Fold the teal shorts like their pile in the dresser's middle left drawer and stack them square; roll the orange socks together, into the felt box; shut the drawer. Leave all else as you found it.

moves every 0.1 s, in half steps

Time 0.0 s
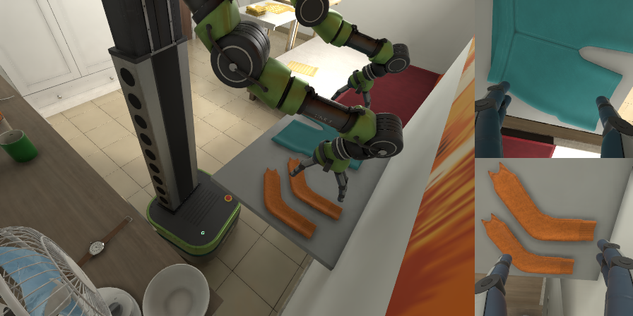C547 R570633353500600500587500450126t500425646i512574647m488574647e506548366 L628633457500600500413500550126t500575645i512426647m488426647e563547466

R496498500t500501500i500499500m500499500 L496498500t500499500i500501500m500501500
R505494498503494493500t500509500i500491500m500491500 L499500493498500495500t500491500i500509500m500509500
R519488497508488482500t500512500i500488500m500488500 L505506485497502488500t500488500i500512500m500512500
R533480495512480472500t500511500i500489500m500489500 L508510477495502481500t500489500i500511500m500511500
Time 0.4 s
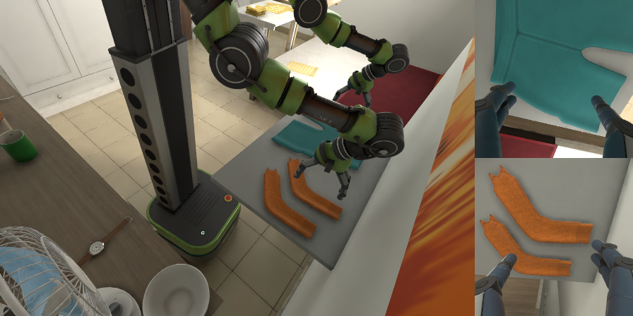C547 R572632353505600503588497453111t500435646i512563647m488563647e505548366 L628634456503600499414503550112t500565646i512436647m488436647e562548465

R537474494514476467500t500510499i500490499m500490499 L510514472493504477500t500489500i500511500m500511500
R538470493513474464500t500511500i500489500m500489500 L509512469493504475500t500489500i500511500m500511500
R535468494513472464500t500511500i500489500m500489500 L509510469491504474500t500489500i500511500m500511500
R535464495511472465500t500512500i500488500m500488500 L509508469491502474500t500489500i500511500m500511500
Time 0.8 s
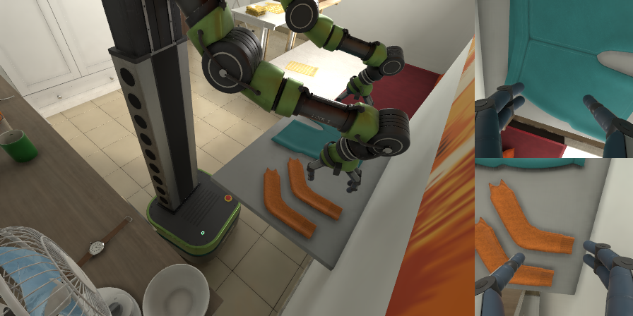C547 R579627352523597512592483466086t500447646i512551647m488551647e502551366 L631636451516599495416517552087t500553646i512449647m488449647e557552465

R533462495509470465500t500511500i500489500m500489500 L509506469491502476500t500489500i500511500m500511500
R530460496509470465500t500502500i500498500m500498500 L507504468491502476500t500489500i500511500m500511500
R527458494508470466500t500511499i500492499m500492499 L507500468491502476500t500489500i500511500m500511500
R525456493506470466500t500502500i500498500m500498500 L505498467491502476500t500498500i500502500m500502500
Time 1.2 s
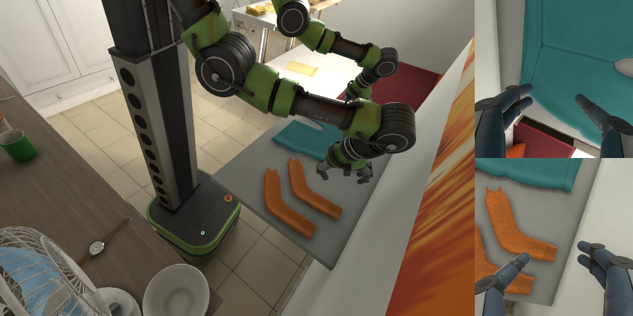C547 R584621352538590522592467480068t500458645i512542646m488542646e499553365 L633637446529595490420530551061t500540646i512461647m488461647e551556465

R520454494504468465500t500511499i500491500m500491500 L505494467489502476500t500490498i500508499m500508499
R516452494502468466500t500499500i500499500m500499500 L505494469489502476500t500498500i500501500m500501500
R513450495502468466500 L505492469489504476500t500489498i500508499m500508499
R512450497499468467500i500502500m500502500 L503488469489504476500t500500501i500501500m500501500
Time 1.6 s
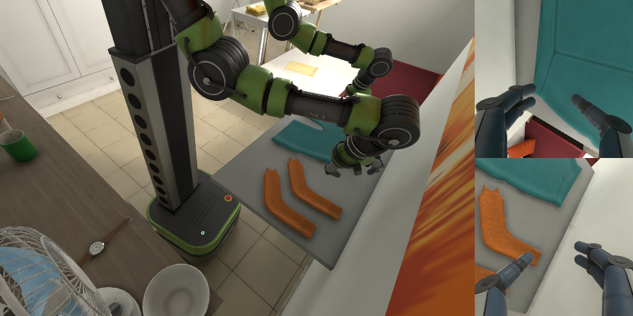C547 R588613351549581532586450495063t500459645i512540647m488540647e495555364 L635636440541590484425543550050t500533645i512466646m488466646e545559466

R509450495499468467500i500502500m500502500 L501486468489502476500t500501500i500501500m500501500
R506450496498468469500 L500484470488502477500
R502448494496466468500 L498482469488502477500
R498448495494466469500 L498480469488502477500
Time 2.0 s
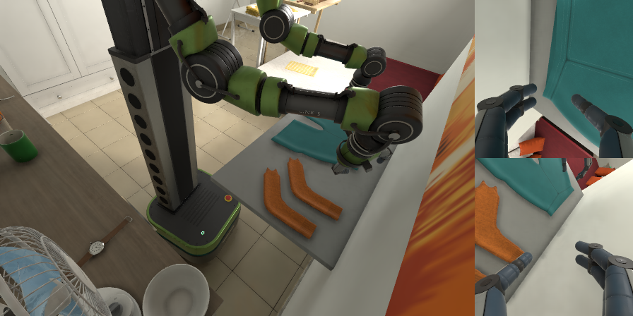C547 R589605350556572541575435511066t500458645i512541647m488541647e492556364 L635633435552583478432555548053t500536645i512466646m488466646e538562467

R495448496494466469500 L496476468488502477500
R493448495491466470500 L495474472488500477500
R491448496491466470500 L495472472486500477500
R486450496489466471500 L493472471486502477500
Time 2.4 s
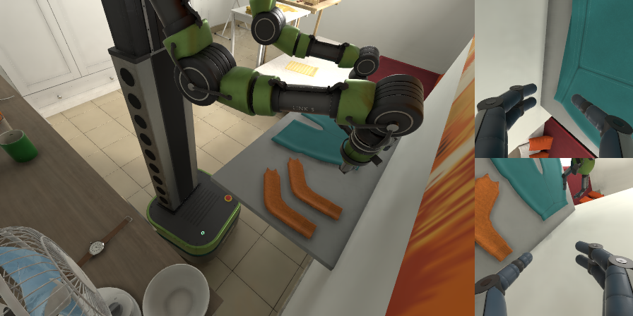C547 R589597350559564549560425527066t500458645i512541647m488541647e489558364 L635629430562574473440567544053t500536645i512466646m488466646e532564468

R484450497489466471500 L493468471486502477500
R482450496486466472500 L490466472485502478500
R478450495486466472500 L490462474485502478500
R476452494483468473500 L487460475485502478500
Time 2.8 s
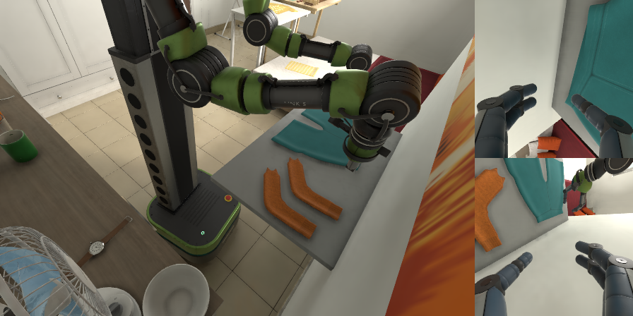C547 R586589349559559555541419543066t500458645i512541647m488541647e485560364 L635624425570563467449577540053t500536645i512466646m488466646e525566469

R476452494482468472500 L487460475485502478500
R474454495481468474500 L484456476485502478500
R471456496480466476500 L484456478485502480500
R469456495478466475500 L482452477483502479500
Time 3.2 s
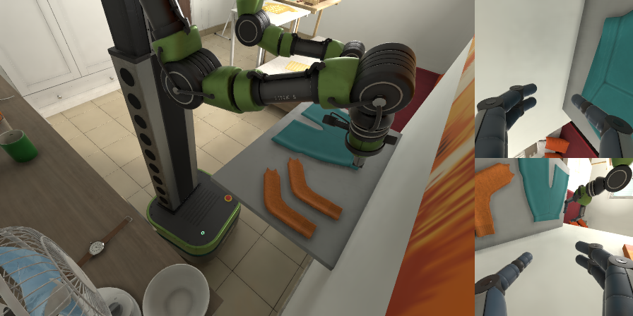C547 R582581348556557560520420557066t500458645i512541647m488541647e482561364 L633617421576552462459585534053t500536645i512466646m488466646e519568472

R467458495477466477500 L481452479483500479500
R466460494475468476500 L479450478483500479500
R464460493475468478500 L478446480483500479500
R464460493473470477500 L478444481483502479500
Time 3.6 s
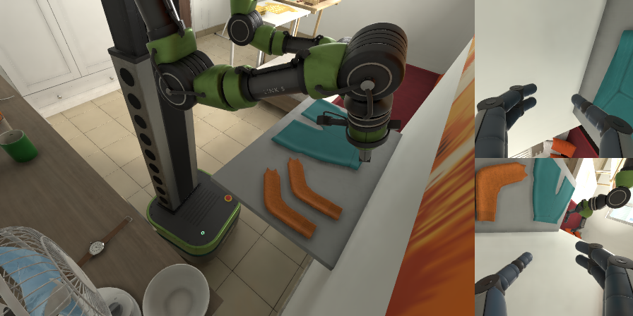C547 R578576347553558562501427568066t500458645i512541647m488541647e479563365 L630610418581541458467591526053t500536645i512466646m488466646e513569474

R462462492472470479500 L475442483483502479500
R460464491471470481500 L474442484483502479500
R461464490469470480500 L471440485483502479500
R459466489469470482500 L471438487482502481500
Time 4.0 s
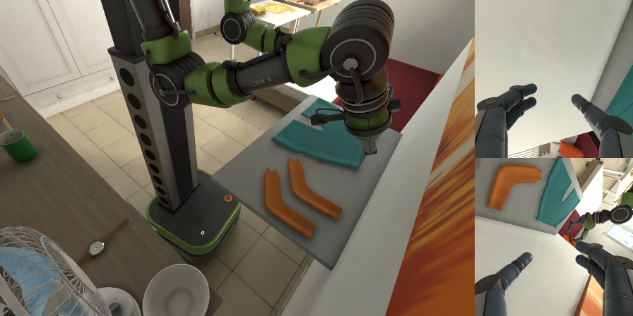C547 R571569345549562561478441578066t500458645i512541647m488541647e475564366 L626599414585526454480596517053t500536645i512466646m488466646e506569477

R459466489469470482500 L470438489482502481500
R459466489466472483500 L470434489482502481500
R460466487465472485500 L467434490482502481500
R465474489472478488500 L473446493485502485500
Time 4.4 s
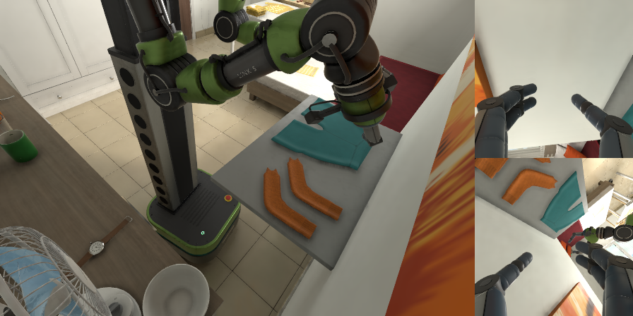C547 R565564343546569556461459582066t500458645i512541647m488541647e472565367 L621588412586513451489599508053t500536645i512466646m488466646e500570480

R478484495482486492500 L482466496
R490492498
hold
R498498499500500500500
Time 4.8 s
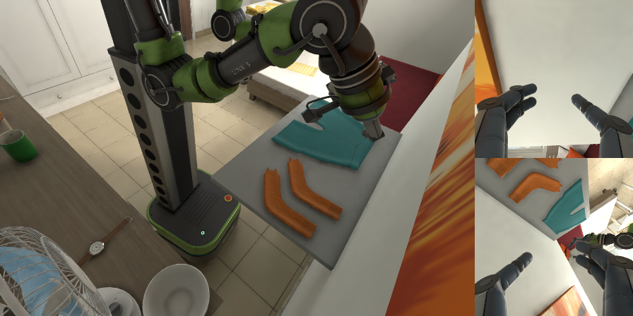C547 R563563342545571554456465583066t500458645i512541647m488541647e471565367 L620585412586509450492600505053t500536645i512466646m488466646e498569481

hold
hold
L497498503
R496498505 L495496502
R496498505
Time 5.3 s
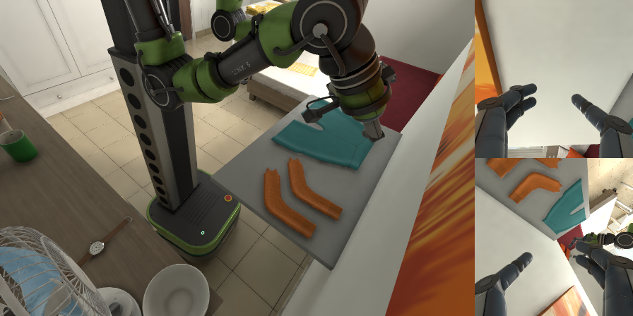C547 R563563342545571554456465583066t500458645i512541647m488541647e471565367 L620585412586509450492600505053t500536645i512466646m488466646e498569482

hold
hold
R497498501
B499501498
B497502494
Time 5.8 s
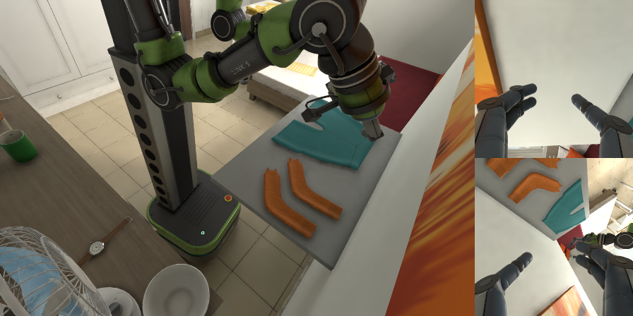C547 R562563342546571554457465583066t500458645i512541647m488541647e470565367 L620585412586509450492600505053t500536645i512466646m488466646e498569482

L497498503 B495504488
B492506481
B489508475
B487510469
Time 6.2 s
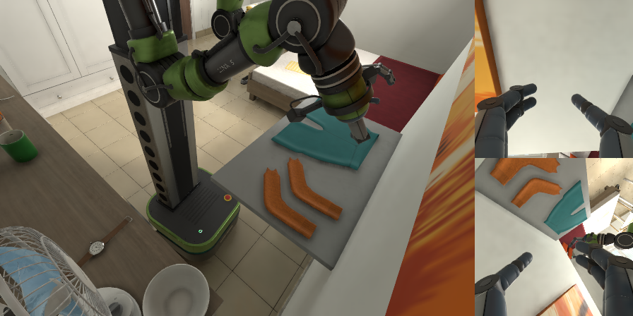C547 R555563340548571552461465585066t500458645i512541647m488541647e465566371 L616585407583509446493600505053t500536645i512466646m488466646e498569483

B485513463
B482515457
B480517452
B478518447
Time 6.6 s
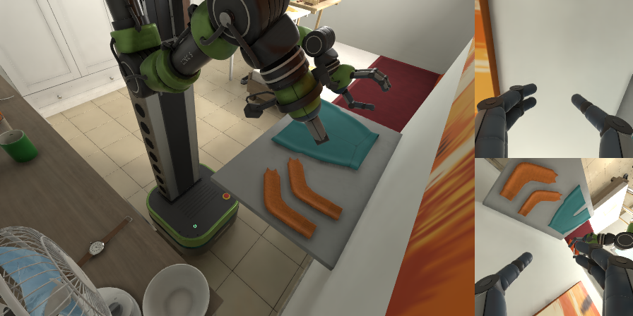C547 R539563338554571545472465589066t500458645i512541647m488541647e453566379 L608585397576509436493600506053t500536645i512466646m488466646e500569487

B477520442
B475522437
B473523433
B471524429
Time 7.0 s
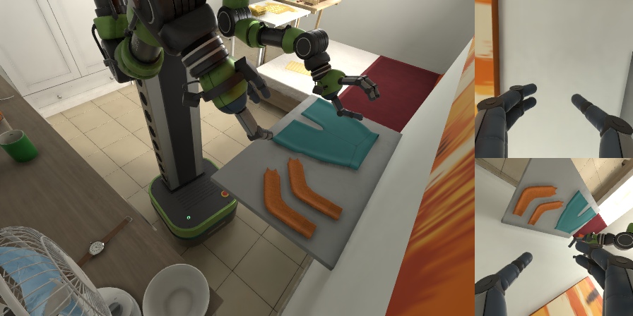C547 R514563338562571535489465593066t500458645i512541647m488541647e438565395 L593585383563509423495600507053t500536645i512466646m488466646e504569492

B470526426
B469528422
B468528420
B467529418
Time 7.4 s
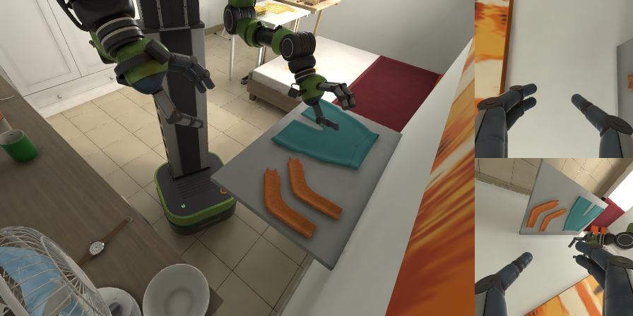C547 R485562345568571519510465593066t500458645i512541647m488541647e423565418 L571585371544509410496600508053t500536645i512466646m488466646e509569497

B466530416
B465530414
B465530414
B466531414
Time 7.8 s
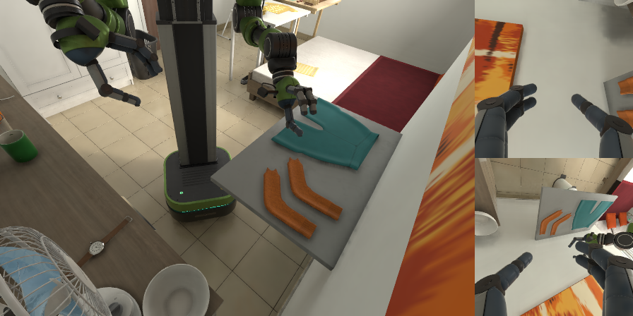C547 R454562361571571502533465587066t500458645i512541647m488541647e413565446 L544585364520509402499600509053t500536645i512466646m488466646e517569501

B466531413
B466530414
B466530415
B466530417
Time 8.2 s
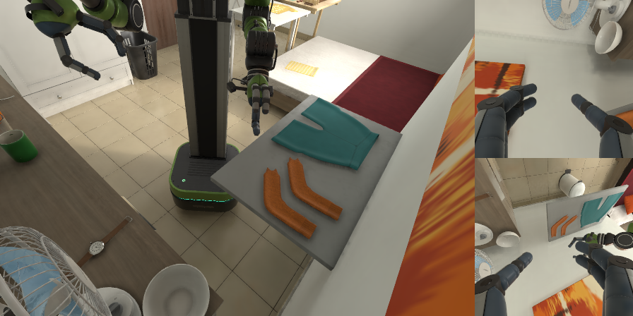C547 R429562383569571484554465576066t500458645i512541647m488541647e410565476 L517585363494509401501600509053t500536645i512466646m488466646e525569503

B467529419
B468528421
B470527423
B471525427
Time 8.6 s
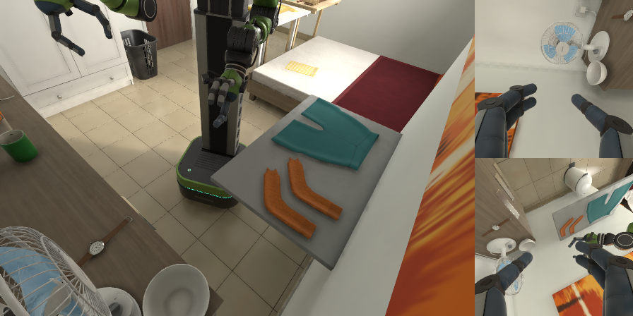C547 R411562410563571468571465561066t500458645i512541647m488541647e415565504 L492585370471509405503600508053t500536645i512466646m488466646e533569503

B472524431
B473523435
B475521439
B477519444
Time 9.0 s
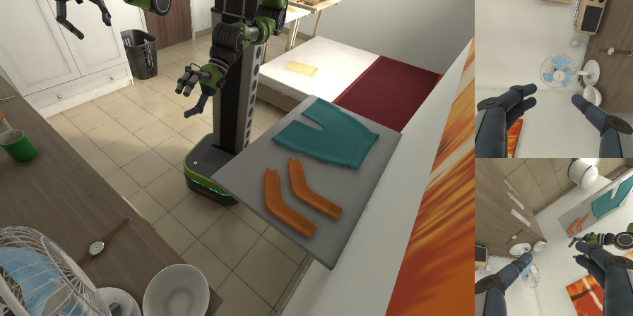C547 R402562434555571456582465546066t500458645i512541647m488541647e424565526 L473585378453509412505600508053t500536645i512466646m488466646e539569502

B479517449
B481515454
B484514460
B486512466
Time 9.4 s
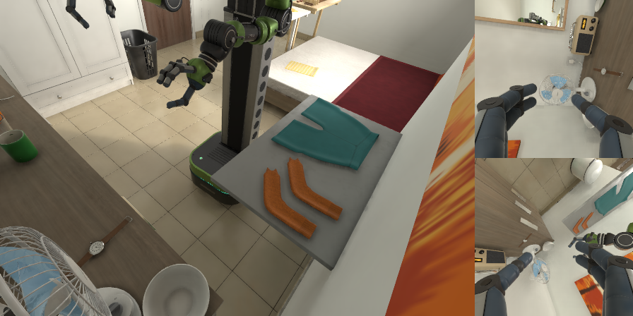C547 R398562452549571449587465534066t500458645i512541647m488541647e433565540 L461585387441509420506600507053t500536645i512466646m488466646e543569500

B488510472
B491507477
B494505484
B496503490
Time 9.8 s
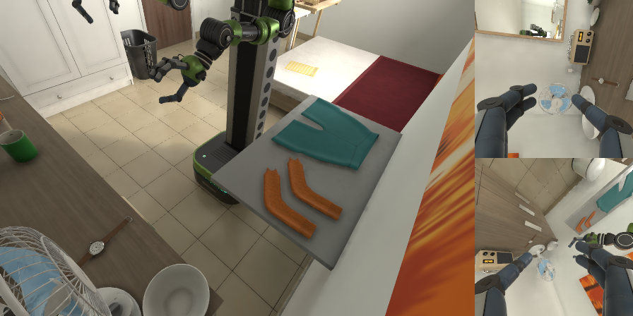C547 R397562461545571445589465528066t500458645i512541647m488541647e438565547 L455585392435509424506600507053t500536645i512466646m488466646e545569499

hold
hold
hold
hold
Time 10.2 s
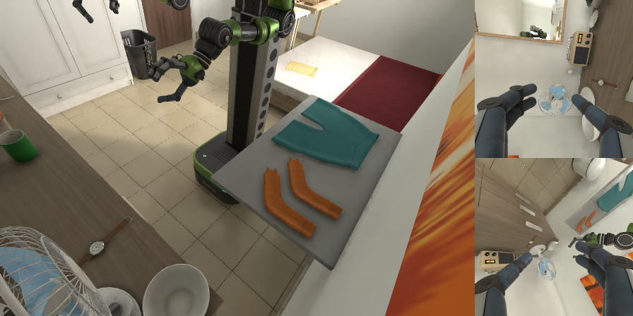C547 R396563462545571445590465527066t500458645i512541647m488541647e438565547 L454585393435509425506600507053t500536645i512466646m488466646e546569499

hold
hold
R503500503 L501500503
R502506501e498506499 L502506501e499506497
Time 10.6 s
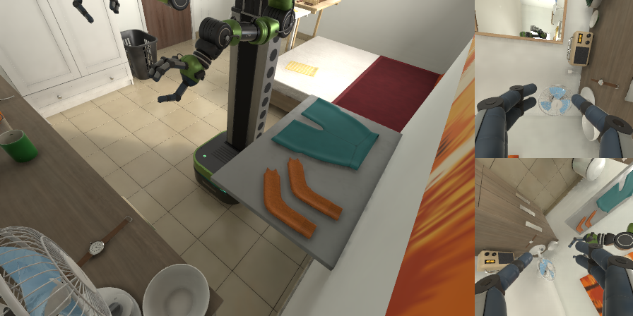C547 R397562462545571445590465527066t500458645i512541647m488541647e439565547 L454585393435509425506600507053t500536645i512466646m488466646e546569499

R502514501e498514499 L502512501e499514497
R502522501e499524497 L502522501e498524499
R501528503e498532499 L502528501e498532499
R501536503e498540499 L501538503e498540499
